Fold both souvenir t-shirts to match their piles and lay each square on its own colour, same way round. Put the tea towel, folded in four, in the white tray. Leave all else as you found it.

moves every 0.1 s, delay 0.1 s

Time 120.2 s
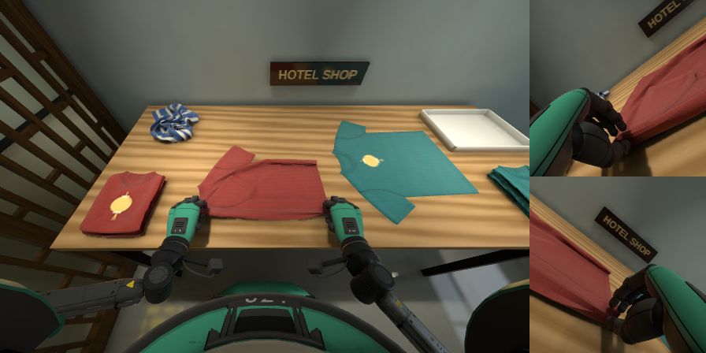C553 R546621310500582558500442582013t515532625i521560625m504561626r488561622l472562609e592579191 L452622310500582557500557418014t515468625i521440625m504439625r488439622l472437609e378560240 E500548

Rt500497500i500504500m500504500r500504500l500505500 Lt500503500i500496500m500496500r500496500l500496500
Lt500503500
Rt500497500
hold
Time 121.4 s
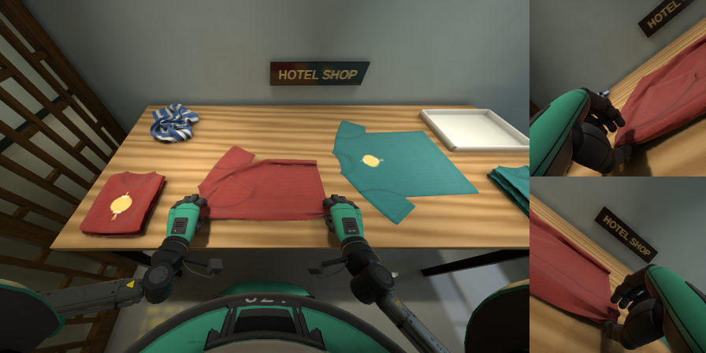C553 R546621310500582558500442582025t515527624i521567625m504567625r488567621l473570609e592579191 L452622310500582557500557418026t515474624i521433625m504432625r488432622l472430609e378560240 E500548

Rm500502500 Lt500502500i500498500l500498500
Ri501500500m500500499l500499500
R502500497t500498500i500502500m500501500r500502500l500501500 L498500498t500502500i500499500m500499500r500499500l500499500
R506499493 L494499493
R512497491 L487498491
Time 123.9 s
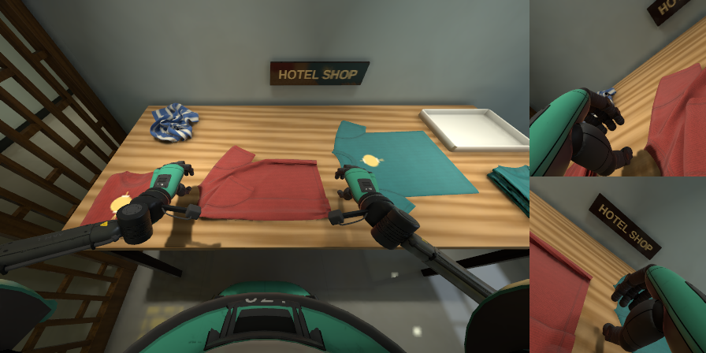C553 R557611331500589545500455589032t515523624i521571625m504570625r488571622l472572609e612575224 L442609334500590544501544410032t514477624i521430625m504430625r488430622l472427609e375551247 E500548

R489494530489500501500 L520493541490500500500e518518537
R489496529489500500500 L521495541489500500500
R488498529489499500500 L521498541488500500500
R488500528489499500500 L522500540488500500500
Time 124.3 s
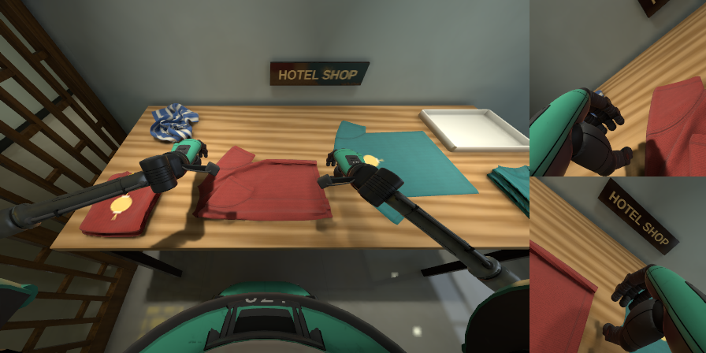C553 R552610344500596529500471596032t515523624i521571625m504570625r488571622l472572609e606580243 L451607351499596529501529404032t514477624i521430625m504430625r488430622l472427609e385558264 E500548

R487501527489500501500 L523503540489500499500
R487502526489500501500 L524506539489500499500
R487504525489500500500 L524508538489500500500
R488505523489500500500 L523510536489500500500
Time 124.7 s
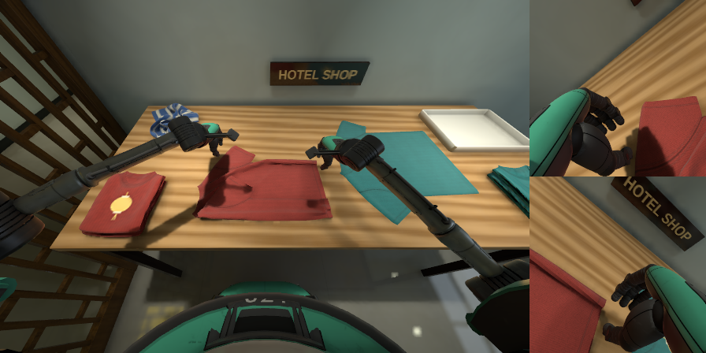C553 R547611355500599513500487599032t515523624i521571625m504570625r488571622l472572609e597583259 L461609368500599512501512401032t514477624i521430625m504430625r488430622l472427609e401562280 E500548

R490505518491500500500 L519510529491500500500e535497528
R492504512494500500500 L513508521494500500500
R496501505497500500500 L506504510
R498499501
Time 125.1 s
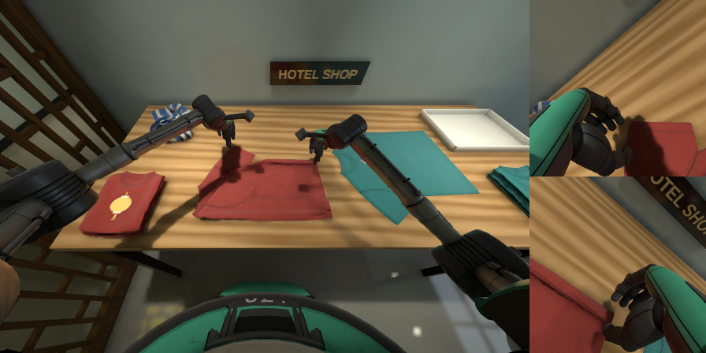C553 R543613361500600500500500600032t515523624i521571625m504570625r488571622l472572609e590582267 L468613378500600499500499400032t514477624i521430625m504430625r488430622l472427609e412561289 E500548

hold
L499500500
hold
hold
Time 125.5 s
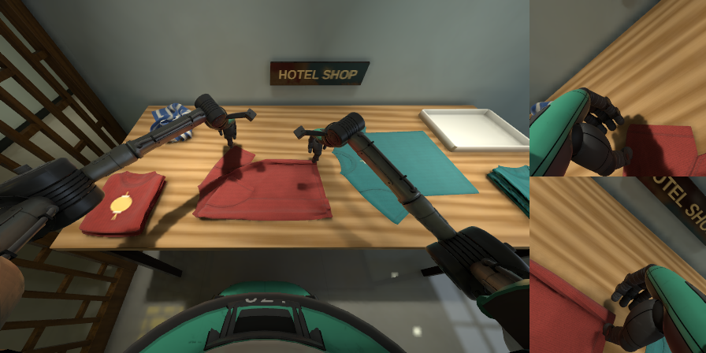C553 R543613361500600500500500600032t515523624i521571625m504570625r488571622l472572609e590582267 L468613379500600500500500400032t514477624i521430625m504430625r488430622l472427609e412561289 E500548

R500502500 L501502500
R500505499 L502505501
R499508499500499500500 L502509501
R499510499 L502512502
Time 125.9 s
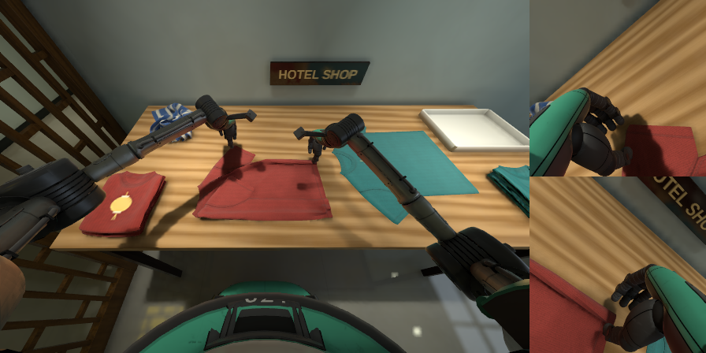C553 R543614361500600500500500600032t515523624i521571625m504570625r488571622l472572609e590583267 L469615379500600500500500400032t514477624i521430625m504430625r488430622l472427609e413562289 E500548

R500512499 L501513502
R500513499 L501513501
R500513500 L501513500
R500512500 L501513500
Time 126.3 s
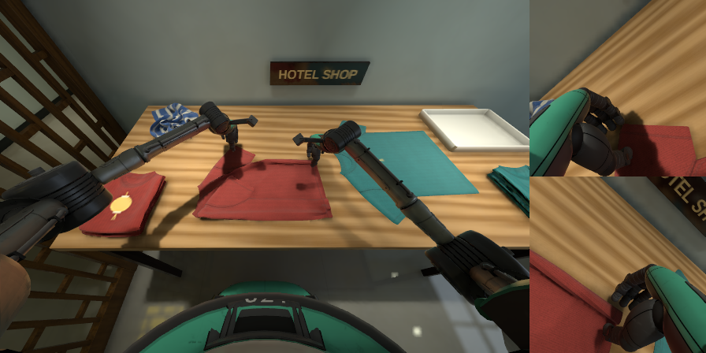C553 R543619361500600500499500600032t515523624i521571625m504570625r488571622l472572609e589584265 L469620380500600500500500400032t514477624i521430625m504430625r488430622l472427609e415564289 E500548

R500509500 L500510500
R500507500 L499508499
R500504500
L500501500
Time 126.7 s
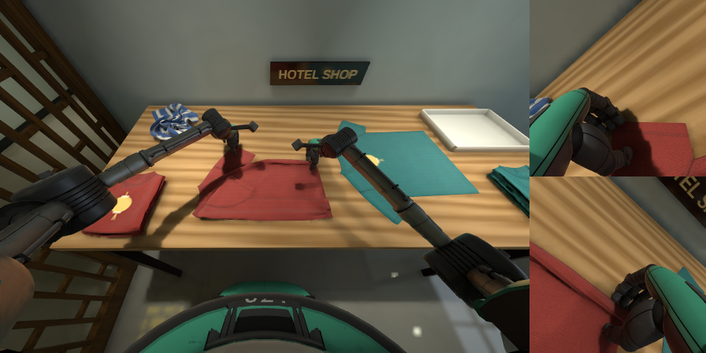C553 R543623361500600500499500600032t515523624i521571625m504570625r488571622l472572609e589585265 L469624380500600500500500400032t514477624i521430625m504430625r488430622l472427609e416565289 E500548

hold
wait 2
R500501500 L500501500
R500502500 L500502500
R500503499 L500503499
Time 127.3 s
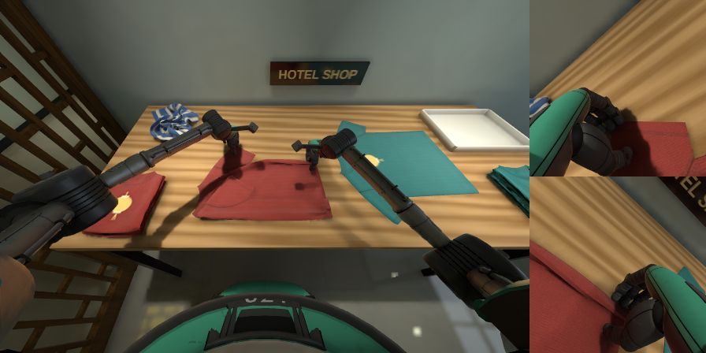C553 R543624361500600500499500600032t515523624i521571625m504570625r488571622l472572609e589585265 L469625380500600500500500400032t514477624i521430625m504430625r488430622l472427609e416565289 E500548

R500503499 L500503499
R500503500 L500504500
R500504500499500500500t500502500i500497500m500498500r500498500l500498500 L500504500t501498500i500502500m500502500r500502500l500502500
R500504499t501509498i500495499m500498499r500494500l500495500 L500504498t501494499r500505500l500505500
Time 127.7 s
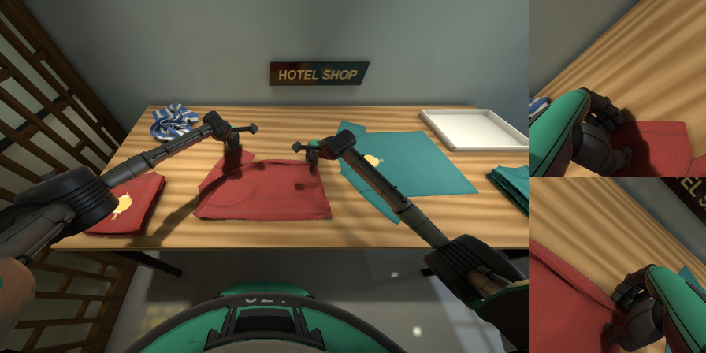C553 R543625361500600500499500600031t514524624i521570625m504570625r488571622l472572609e589585265 L469625380500600501500501400031t514477624i521430625m504430625r488430622l472428609e417566289 E500548

R500504498t502519495i500490498m500495499 L500504497t502482496i500508499m500505499
R500504497t504530490i499486496m500492498r500495500l500496500 L500504497t503470490i499515496m500508497r500504500l500504500
R500503497t504528488i499485495m500491497l500497500 L499504497t503470488i499517495m500509497r500503500l500503500
R500502497t502519491i500488496m500493498r500497500l500496500 L499503497i499513496m500508498r500504500l500504500
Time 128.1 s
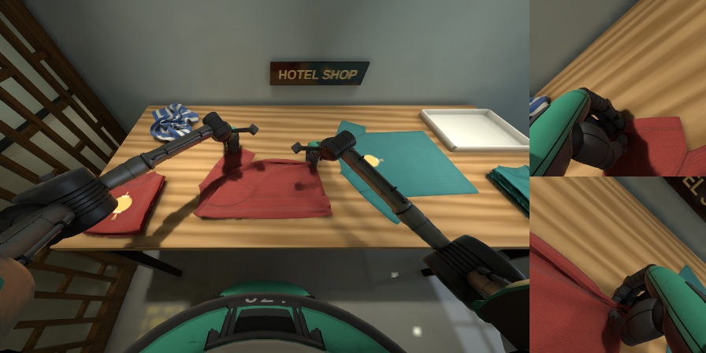C553 R542625360500600500499500600003t517544619i520561623m504563623r488564622l472567609e589585264 L469626379500600501500501400000t516453618i520440623m504438623r488435622l472433609e416566288 E500548

R501502497t502517492i500488496m500493498r500496500l501496500 L499503497t502486494i500511497m500506499r500504500l500504500
R501503497i500487496 L499503496i500513496r500504500l500504500
R500503497t502518491i499486495m501493498r500497500l500497500 L499504496t502490496i500513496m500504499r500504500l500504500
R500504497t502518491i499484495m501493498r500497500l500497500 L499504496499499500500t502489495i499514495m500505499r500504500l501504500
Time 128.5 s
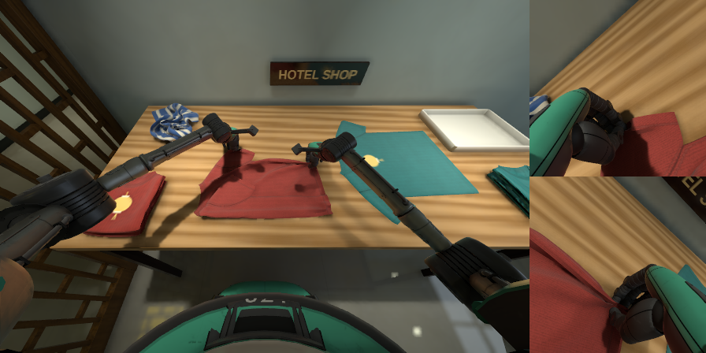C553 R543625359500600500499500600001t517545620i521561624m504562623r488560622l473562609e590585263 L469626378500600501500501400000t517448617i521442623m504443622r488440622l472438609e415566288 E500548

R500504496t502519491m501492498 L500504496t502488494r500503500l501504500
R501504496m500492498 L500505497t502487494i499515495m501506499r500503500l500503500
Rt502520490i500483494m500492497r500498500l500499500 L500505497t502487493l500503500
Ri500482494m500491497l500498500 Lt502486492i499516494m501506498r500502500
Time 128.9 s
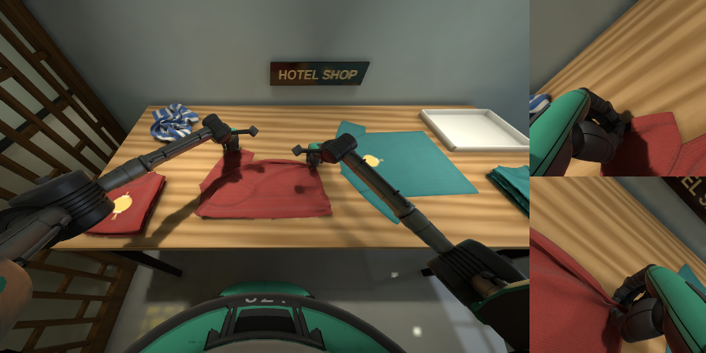C553 R543625358500600501499499600001t517545620i520561625m504561624r488558622l472560609e590585263 L469625377500600501501501400000t516448618i521443624m504445623r488444622l472443609e415566287 E500548

Rt502521489r500498500 Lt503485492i499516494m500507498r500503500l500502500
R500505498 Ll500502500
Ri499482493m500491496r500498500l500499500 L499505499t503484491i499517493
R500504498t502522488m500490496l500499500 Lt503483491i498517493m501507497r500501499l500502500
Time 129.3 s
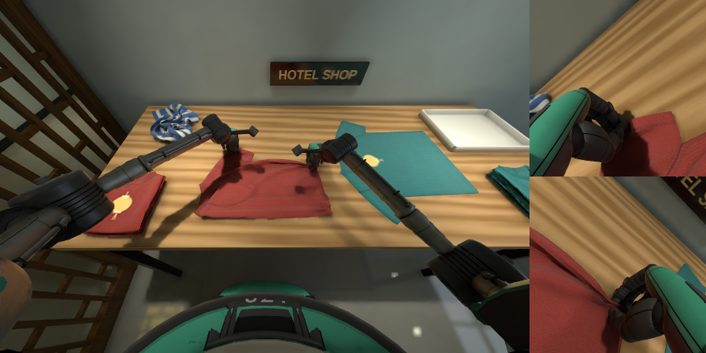C553 R543625358500600501499499600001t517545621i521560625m504560625r488556622l472558609e590585262 L469625377500600501501501400000t516448618i522443625m504446624r488447622l472445609e414566287 E500548

hold
R500504499 Lr500501500
Rt502523488l500499500 L499505499
Ri499481493 Lt503482490
hold
L499504499
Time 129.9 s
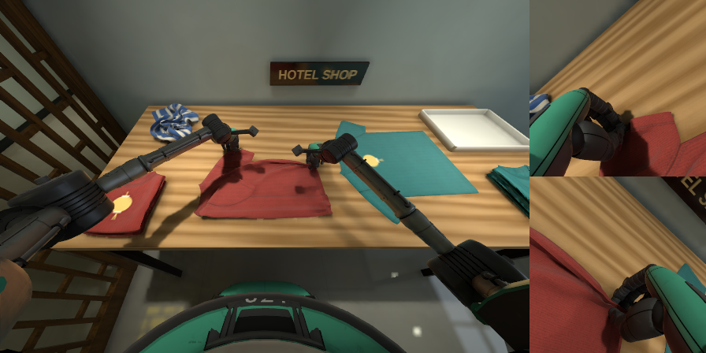C553 R543625358500600501499499600000t517545621i521560625m503560625r488555622l472556609e590585263 L469625377500600501501501400000t516448619i520443625m504446624r488448622l472446609e414566287 E500548

R500503499m501490496r500499500 L499502498i500518493m500508497r500501500
R500502499500500499500 L499499498500500501500l500501500
R500500499501500499500l500499500 L499493497501500501500i498519492
R500497498502500500500t502524487i499481492 L500487497502500500500t503483490i496518492m500506497r500501500l500502500
R500495498502500500500 L500484498502500500500
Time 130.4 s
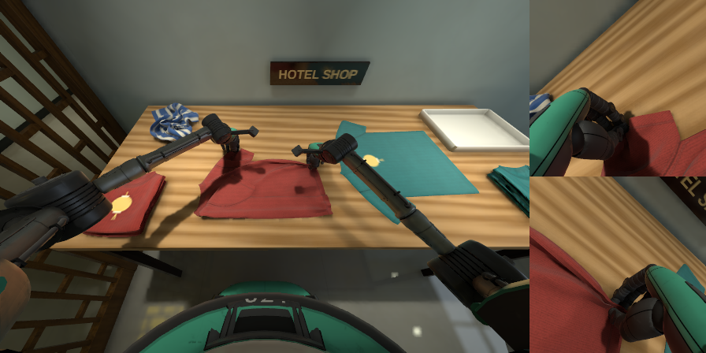C553 R543624358500600502499498600000t517544621i521560625m504559625r488554622l472556609e591585261 L469623376499600502501502400000t515446618i520443625m504449623r488449622l472447609e413566286 E500548

R500493499 L500485497502501500500i501520491
R500494500501500500500 L500488497r500501500
R500496500502500500500 L499492498
Lt503488493i495510495
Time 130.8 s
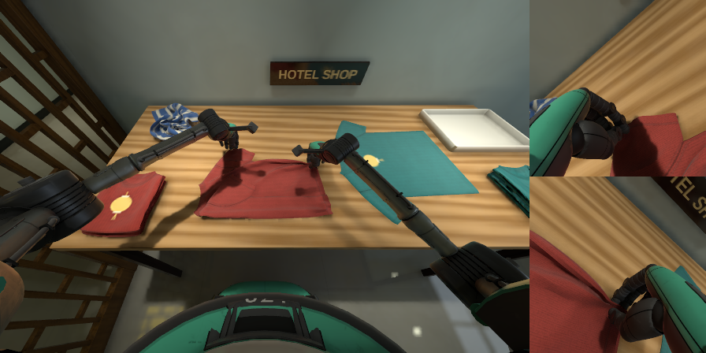C553 R543622357500600504499496600000t517544621i520560625m504559625r488554622l472555609e591585261 L469618375500600504500504400000t516440615i524453621m504451622r488450622l472448609e410565286 E500548

Li496507497
L501500500r500499500l500499500
Lt505491495i499509496
L500500500t503496498i499506496m501502499r500498500l500498500
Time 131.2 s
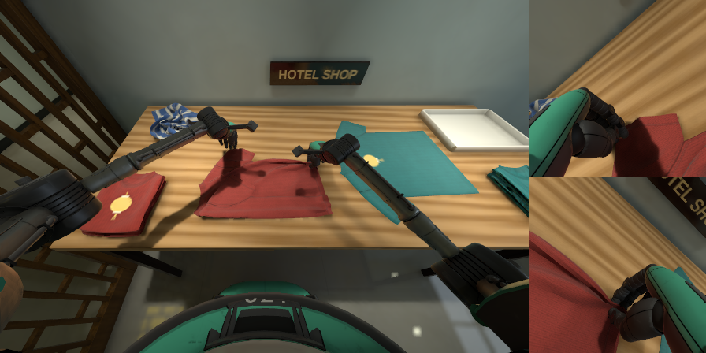C553 R543622357500600505499495600000t517544621i520560625m504559625r488554622l472555609e591585261 L469617375500600504500504400000t514439615i522452622m503451622r488450622l472448609e411565286 E500548

Lt501511504i500496499m500493501r499491501l499491501
Lt500529509i501479502m499479503r499481501l499481502
Lt498544510i502470503m499472503r500478500l500478501
Lt498543510i502474504m500476503r501485499
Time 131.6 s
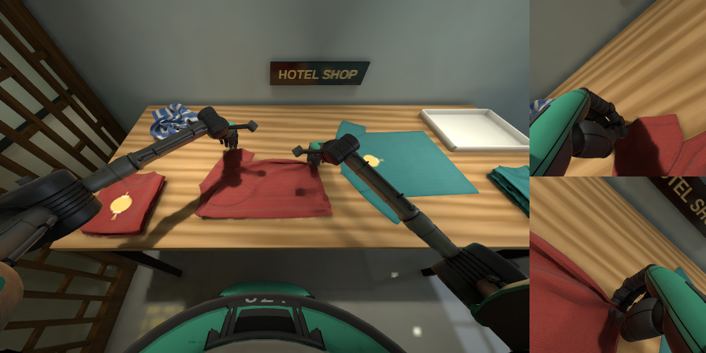C553 R543622357500600505499495600000t517544621i520560625m504559625r488554622l472555609e591585261 L469617375500600504500504400000t514442615i522448620m503441623r487437623l471434611e411565286 E500548

Lt500533505i500481503m501487501r501491499l501489498
Lt501512500i498494501r500493499
Lm501498500r500495500
Lt501501500
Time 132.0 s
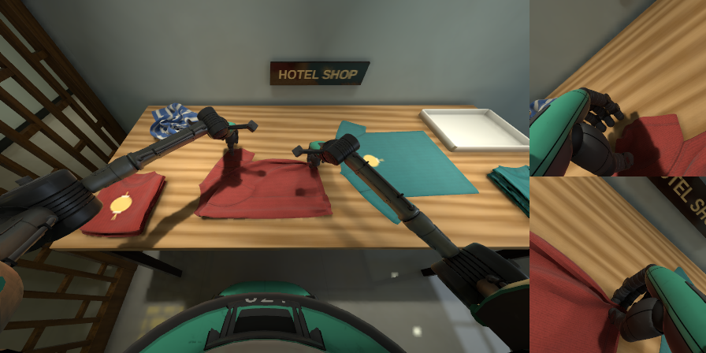C553 R543622357500600505499495600000t517544621i520560625m504559625r488554622l472555609e591585261 L469617375500600504500504400049t513485625i523421625m503422626r488422621l472420609e410565286 E500548

Lt501500500
hold
L501499500t501499500i499501500
hold
L501500500
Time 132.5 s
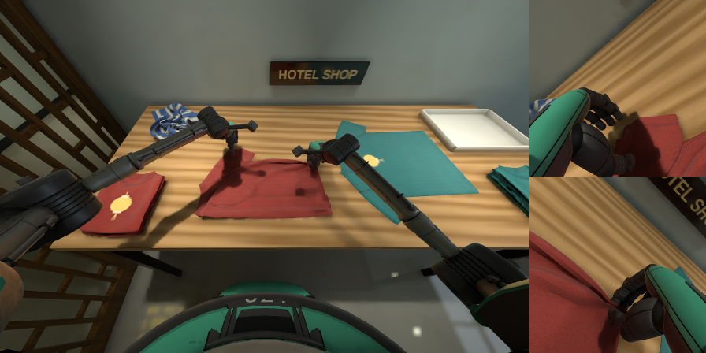C553 R543622357500600505499495600000t517544621i520560625m504559625r488554622l472555609e591585261 L469617375500600504500504400049t514485625i521421625m504421625r488421622l472419609e411565286 E500548

L501500500
L502500500
hold
L501500500
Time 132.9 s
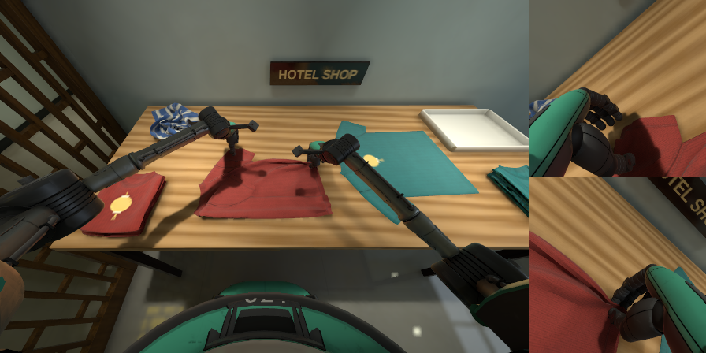C553 R543622357500600505499495600000t517544621i520560625m504559625r488554622l472555609e591585261 L470617375500600504500504400049t515485625i521422625m504421625r488421622l472419609e411565286 E500548

L501500500
hold
L501499500
hold
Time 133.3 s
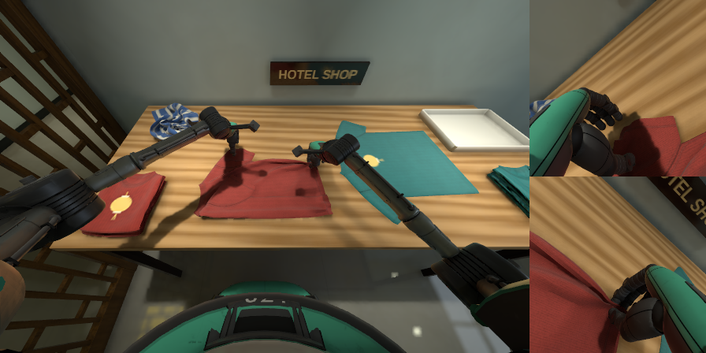C553 R543622357500600505499495600000t517544621i520560625m504559625r488554622l472555609e591585261 L470617375500600504500504400049t515485625i521422625m504421625r488421622l472419609e411565286 E500548

hold
hold
L501502498
L501504496
L500507494499500499500
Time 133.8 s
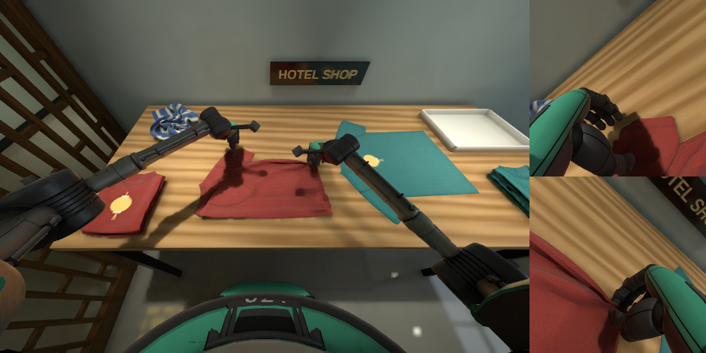C553 R543622357500600505499495600000t517544621i520560625m504559625r488554622l472555609e591585261 L471618374500600504500504400049t515485625i521422625m504421625r488421622l472419609e411565286 E500548

L500509495
L500510497
L501511498
L500509499500499500500
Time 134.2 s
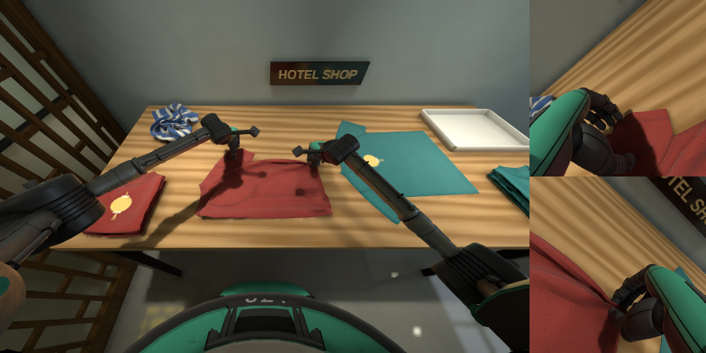C553 R543622357500600505499495600000t517544621i520560625m504559625r488554622l472555609e591585261 L471622373501600503500503400049t515485625i521422625m504421625r488421622l472419609e411567285 E500548

L500507500
hold
hold
hold
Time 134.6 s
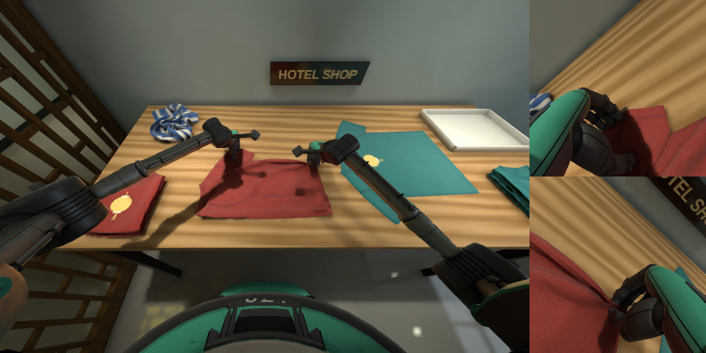C553 R543622357500600505499495600000t517544621i520560625m504559625r488554622l472555609e591585261 L471624373501600503501503400048t515485625i521422625m504421625r488421622l472419609e412568285 E500548

hold
L500500500
L500501500
L500503500
L500504500
L500504500
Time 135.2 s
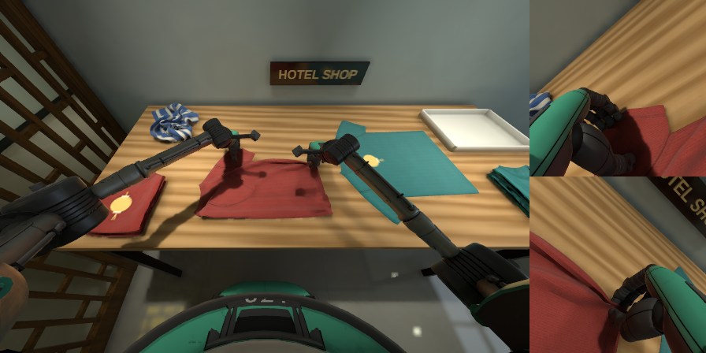C553 R543622357500600505499495600000t517544621i520560625m504559625r488554622l472555609e591585261 L471625373501600503501503400049t514485625i521422625m504421625r488421622l472419609e412568285 E500548

L500505499
Lt501497500i500502500m500502500r500502500l500502500
Lt501492499i500504500r500506500l500506500
Lt502483497i500509499m500505499r500506500
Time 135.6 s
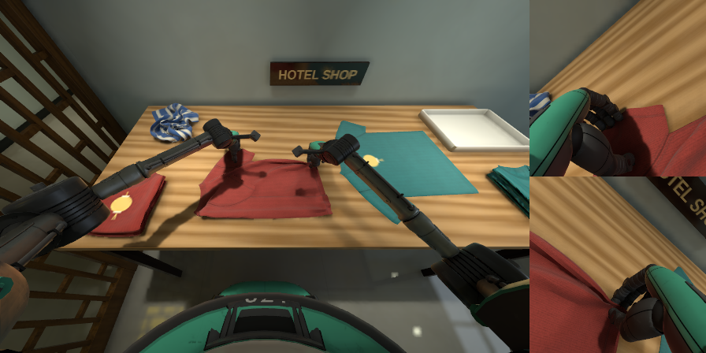C553 R543622357500600505499495600000t517544621i520560625m504559625r488554622l472555609e591585261 L471625373501600503501503400046t514484624i521423625m504423625r488423622l472422609e412568285 E500548

L499504499t503475494i500512498m500507498r500505500l501505500
L499504498t502479495i500511498m500507498r500504500l501504500
Lt501486496i500509498m500507499r500505500l500505500
R500499500 L500503498t500494499i500506499m500506500r500506500l500505500
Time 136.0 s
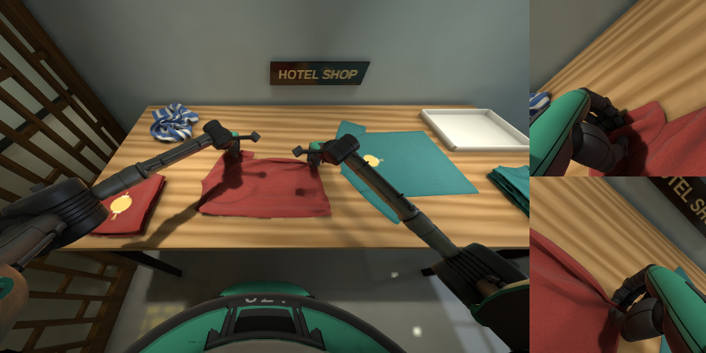C553 R543622357500600505499495600000t517544621i520560625m504559625r488554622l472555609e591585261 L471626372501600503501503400011t517460619i521436623m504431623r488430622l473428609e412568284 E500548

L500503498i500505500m500505500r500506500l500505500
L500504498t500498500m500504500r500505500l500505500
L500504498t500499500i500503500r500504500l500505500
L500505497t500498500i500503500m500503501r500503500
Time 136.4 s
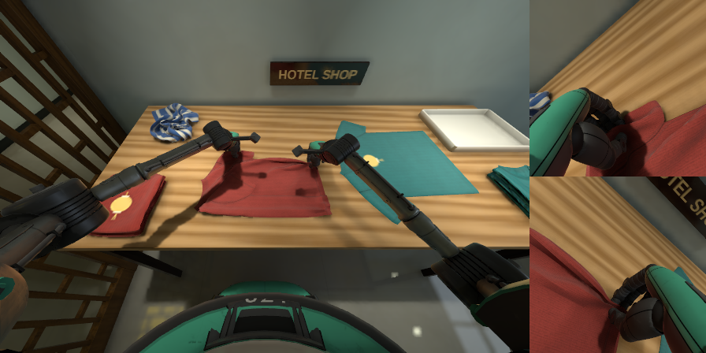C553 R543622357500600505499495600000t517544621i520560625m504559625r488554622l472555609e591585261 L471626372501600504501504400005t516458619i521440623m504436623r488436622l472434609e412569284 E500548

Lt500497500i500503500r500503500l500503500
L499505497t500495499i499504499m500503500r500503500l500502500
L499505497t501492498i499506499m500504500r500503500l500502500
L499505497i499507498l500502500
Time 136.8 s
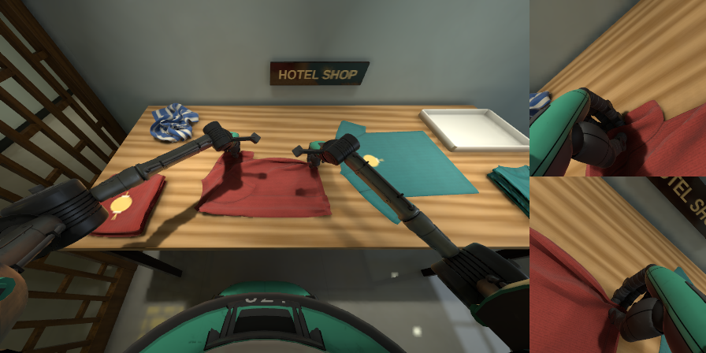C553 R543622357500600505499495600000t517544621i520560625m504559625r488554622l472555609e591585261 L471626372501600504501504400002t516457620i521441623m504439623r488440622l472438609e412569284 E500548

L499505497t501491497m500503500r500502500l500502500
L499506497t501490496i500509497m500504499r500503500l500503500
L499506497i500509498
L499506496
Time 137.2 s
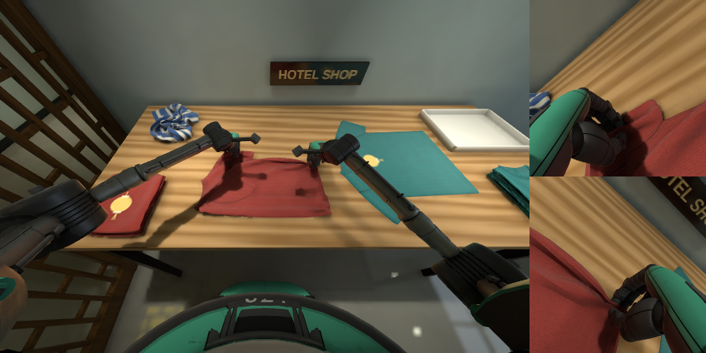C553 R543622357500600505499495600000t517544621i520560625m504559625r488554622l472555609e591585261 L471626371501600504501504400000t516456621i521441624m504441624r488443622l472441609e411569284 E500548

Lt501490496i500510497l500501500
L499506497t501489496m500504499r500501500l500501500
Li500510497
Lr500501500l500501500
L499505498t501488495i499511497m500504499r500501500l500501500
Lm500505499r500502500l500502500
hold
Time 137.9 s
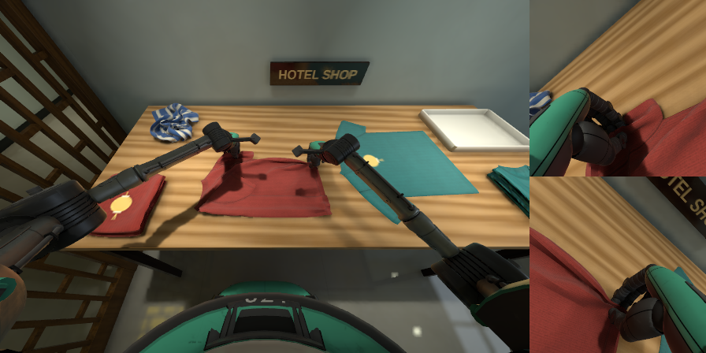C553 R543622357500600505499495600000t517544621i520560625m504559625r488554622l472555609e591585261 L471625371501600504501504400000t516457621i521441625m504443625r488446622l472444609e411569284 E500548

Lt501487494i500512496
Lm501505498
Lt501486494r500501500
hold
Ll500501500
L500505498
R500498500 L500501497
R500495500501500500500 L500496497500501501500
R500492500502500500500 L499489498502501501500
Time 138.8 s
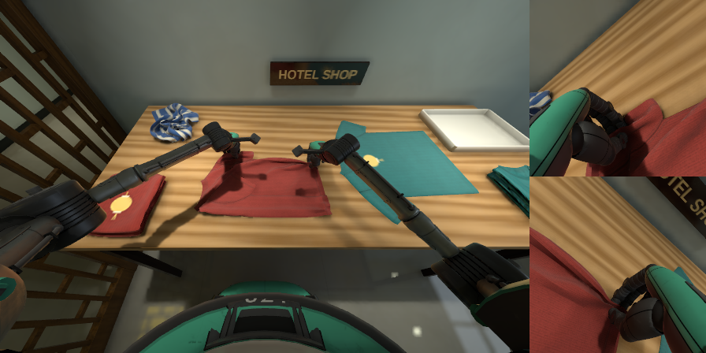C553 R543621357500600505499495600000t517544621i520560625m504559625r488554622l472555609e592585261 L471625370501600504501504400000t517457622i522442625m504443625r488447622l472445609e410569283 E500548

R500491498503500500500 L499483497503500501500
R500490497504500500500 L500480495504500500500
R501490496504500500500 L500480494504500500500
R501492495504500500500 L500482491505500500500
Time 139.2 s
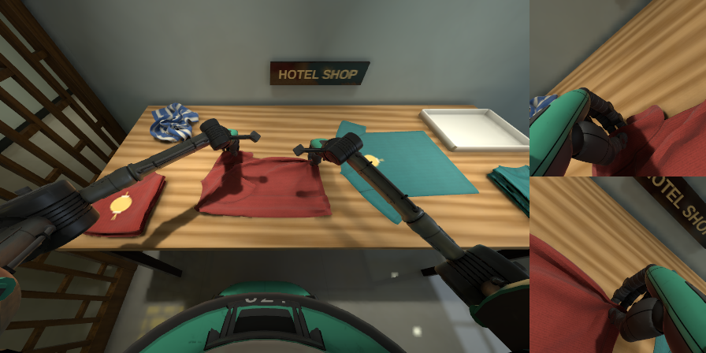C553 R543617357500600510499490600000t517544621i520560625m504559625r488554622l472555609e593585259 L471618369500600509500509400000t517457622i522442625m504443625r488447622l472445609e407567282 E500548

R501493495505500500500 L500484488506500500500
R500494493506500501500 L500486485506500500500
R500495491506500500500 L500487483505500500500
R501496490506501500500 L500490481505500501500
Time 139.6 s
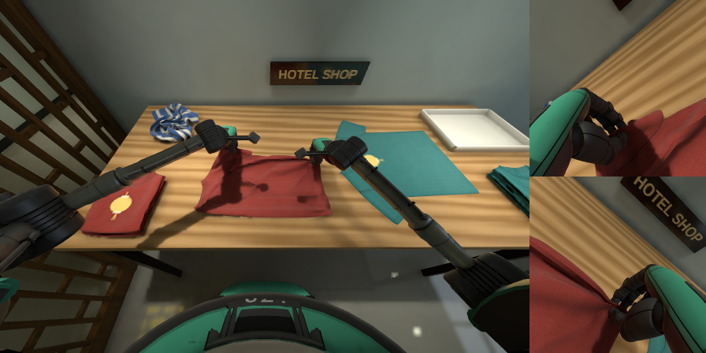C553 R543615354500598518499482598000t517545621i520560625m504559625r488554622l472555609e596585254 L471611364500599517500517401000t517457622i522442625m504443625r488447622l472445609e402567278 E500548

R501497491507501500500 L500493481506500501500e488498490
R501499490507500500500 L499497480507500500500i499512496
R501500490507500500500 L499500479507500500500
R500502490507500500500 L500503479507500500500
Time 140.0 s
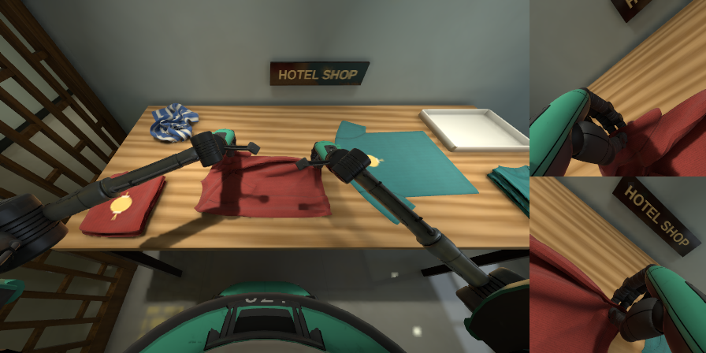C553 R543614351500596527500473596000t517545621i520560625m504559625r488554622l472555609e598586248 L471609356500596527500527404000t517457622i522442625m504443625r488447622l472445609e397567273 E500548

R500503490508500500500 L500504479507500500500
R501504490508500500500 L500505479507500500500
R501504490507500500500 L499506480507500500500
R500504491506500500500 L500508480506500500500r500501500
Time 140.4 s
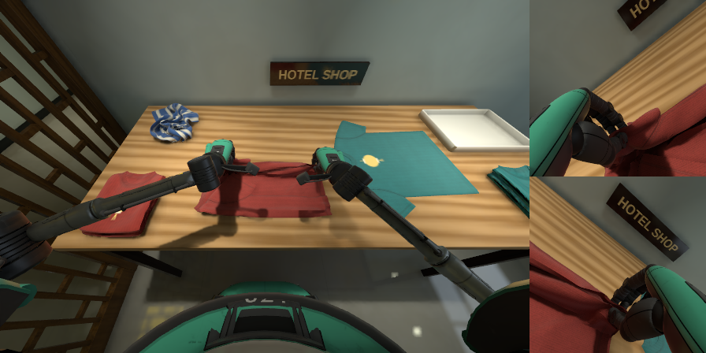C553 R543615347500593538500462593000t517545621i520560625m504559625r488554622l472555609e600586240 L471610347500593537500537407000t517457622i522442625m504443625r488447622l472445609e394570266 E500548

R500505492506500500500 L500509481506500500500
R500507492505500500500i499480492 L500510482505500501500
R500507492505500500500 L500512483505501501500e496503491
R500507493505500500500 L500513484504500500500m500506498e497503492
